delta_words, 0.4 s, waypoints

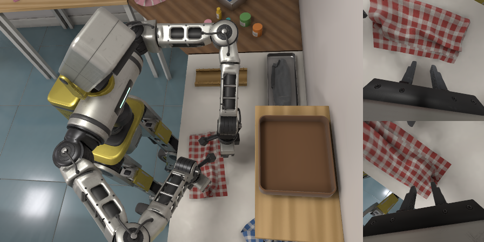R -136 1150 348, 8 99 9, 75 0 -67, 38. L -36 1154 468, -10 100 0, -2 0 100, 36. Base. Camera 1222, -15 88 46, 98 17 0

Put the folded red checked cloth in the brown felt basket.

R left 28 down 13 away 47 cw 29 L left 9 down 15 near 14 ccw 1 tipright 1 B500500500
